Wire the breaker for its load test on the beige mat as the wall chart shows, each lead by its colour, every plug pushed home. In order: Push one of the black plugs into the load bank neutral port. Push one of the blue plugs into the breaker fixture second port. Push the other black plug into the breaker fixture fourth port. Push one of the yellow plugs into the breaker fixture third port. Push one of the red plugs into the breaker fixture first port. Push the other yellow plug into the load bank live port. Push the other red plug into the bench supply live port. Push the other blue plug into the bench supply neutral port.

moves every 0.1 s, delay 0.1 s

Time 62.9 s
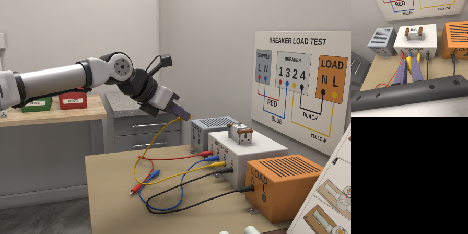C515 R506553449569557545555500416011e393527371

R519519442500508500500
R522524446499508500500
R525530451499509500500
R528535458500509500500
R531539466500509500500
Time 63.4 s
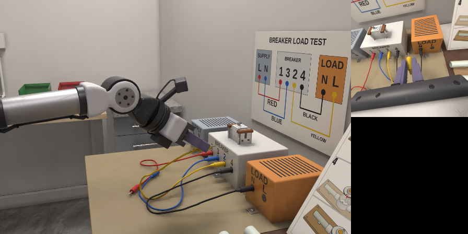C515 R515562422573558536544500410011e388534369

R531540476499508500500
R529537486499506500500
R525530494500504499500
R520523499500503499500
R515516502
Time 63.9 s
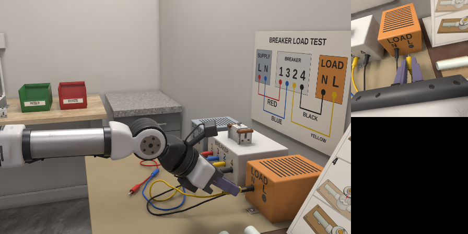C515 R532582408578558526531500405011e397543376

R512510503499501500500
R509505503
R506502502
R504500502
hold
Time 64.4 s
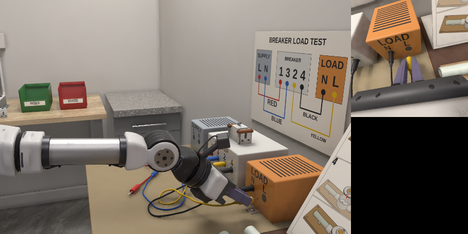C515 R538587409578558524530500404011e403545381

hold
hold
R502501499
R504501498
R505501500
R506500501
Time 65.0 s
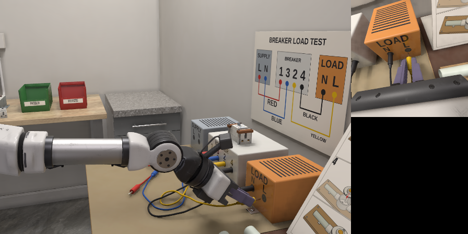C515 R539588409578557524529500404011e404545382

R506499502
R505499501
R505500501
R504501501
R503501501
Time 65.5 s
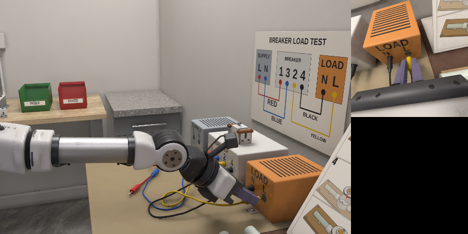C515 R541587409578557524530500404011e406545384

hold
hold
hold
R504501501
R507501502
R509501503
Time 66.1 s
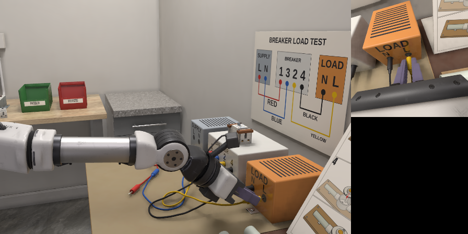C515 R542587410578558524530500405011e407545385

R508501503
R510501503
R512501504
hold
hold
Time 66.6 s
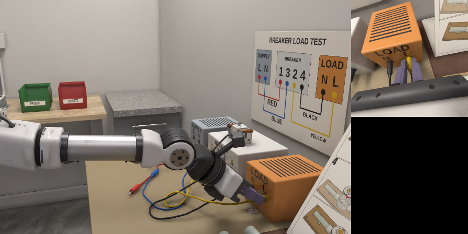C515 R545587410578558524530500405012e410545388

R505501501
R502501501
R501501500
hold
hold
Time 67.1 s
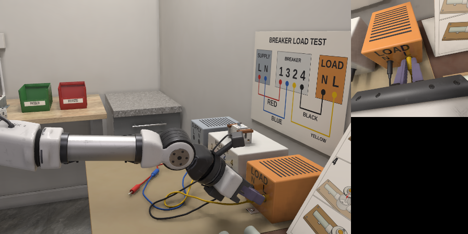C515 R545587411578558524530500404011e409545387

R502501501501500500518
hold
hold
hold
R501501500
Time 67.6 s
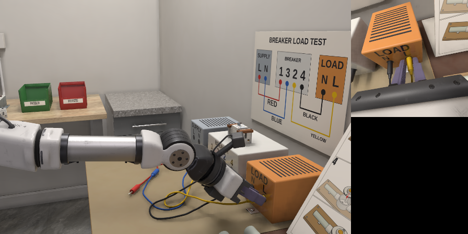C515 R545588411578558525530501405025e409545387

hold
R499499500
R496496500
R492492500499501500500
R484486502500505500500
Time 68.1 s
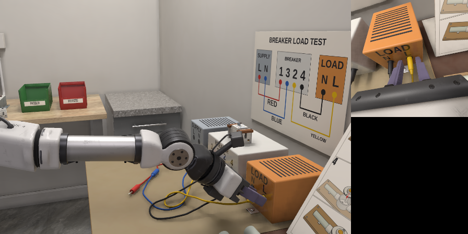C515 R544587411578558524529500404029e409545387

R477484505500509500500
R473485508500515501500e480492481
R473487510500520501500e485505489
R473488513500524501500
R471489514500528501500
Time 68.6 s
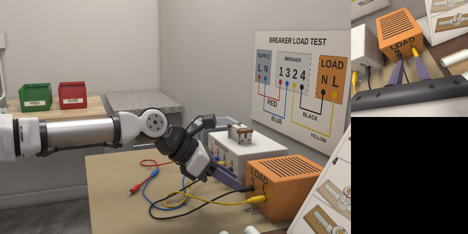C515 R531579414581558504505500400029e400541378

R469492518500530500500
R468494520500531500500
R466497522500531501500e524495519
R464499523500531502500e531477521
R464500524499531502500e537465527
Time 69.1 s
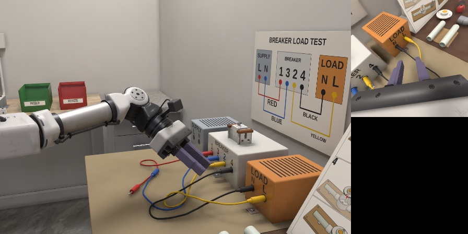C515 R514576424572559463454501411029e405546383

R464502525499531502500e539466535
R464503525500531501500e537470540
R464504525500532501500e532475541
R466505524500532502500e529481544
R467507524500531502500e527473547
